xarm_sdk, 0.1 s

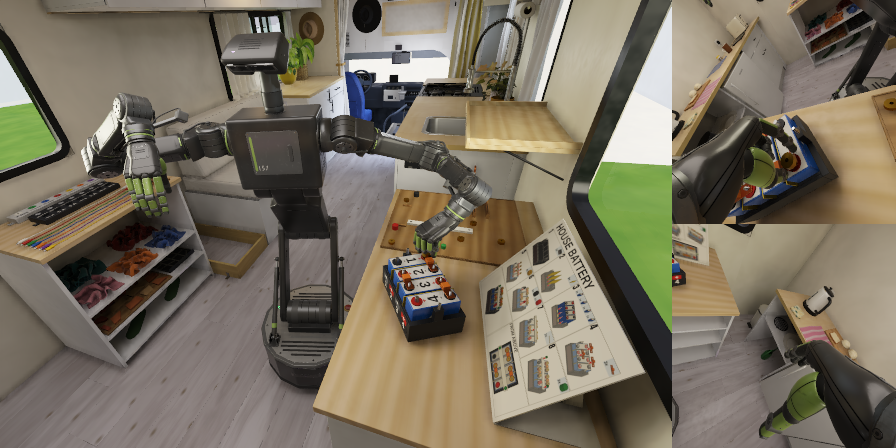R 380 -210 382, 0 -1 -100, 92 39 0, 96, tips 15 -12 123, 21 106 124, 4 106 125, -13 107 122, -28 104 102. L 287 462 133, 1 0 -100, -24 97 0, 5, tips 0 -32 124, 31 -60 126, 7 -44 69, -10 -42 62, -21 -40 56. Base. Camera 1005 282 726, -82 -10 -56, -7 100 -7
right.set_servo_cartesian([380.1, -209.9, 381.9, -180.0, 0.5, 113.0])
right.set_gripper_position(850)
right.move_thumb(15.0, -12.1, 123.1)
right.move_index(21.1, 105.7, 124.2)
right.move_middle(4.0, 106.3, 125.3)
right.move_ring(-12.5, 106.7, 121.6)
right.move_little(-28.1, 104.4, 102.2)
left.set_servo_cartesian([287.2, 462.2, 133.4, -179.7, 0.3, -166.3])
left.set_gripper_position(43)
left.move_thumb(0.3, -32.3, 124.2)
left.move_index(30.8, -60.1, 125.7)
left.move_middle(6.7, -44.2, 69.1)
left.move_ring(-9.7, -42.1, 61.5)
left.move_little(-21.4, -40.4, 55.6)
base.move(0.0, 0.0, 0.0)

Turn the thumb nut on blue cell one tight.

right.set_servo_cartesian([380.1, -209.9, 382.0, -180.0, 0.5, 113.0])
right.move_thumb(14.9, -12.0, 123.1)
left.set_gripper_position(126)
left.move_thumb(12.3, -25.3, 124.3)
left.move_index(18.8, -67.1, 125.7)
left.move_middle(6.7, -44.2, 68.8)
left.move_ring(-9.7, -42.1, 61.7)
left.move_little(-21.0, -40.5, 55.2)
base.move(0.2, 0.0, 0.0)
